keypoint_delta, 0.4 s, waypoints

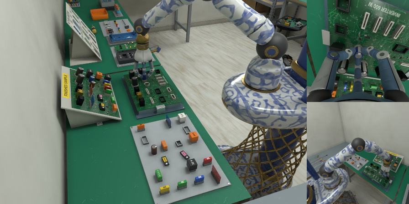R -59 637 1043, 0 100 0, 5 0 -100, 16, tips 0 -14 146, 15 8 146, -15 9 146. Base. Camera 697, -1 62 79, 100 2 0

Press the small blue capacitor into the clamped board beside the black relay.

R501500500498501504498501495t500499500i501501500m498501500 B501500500
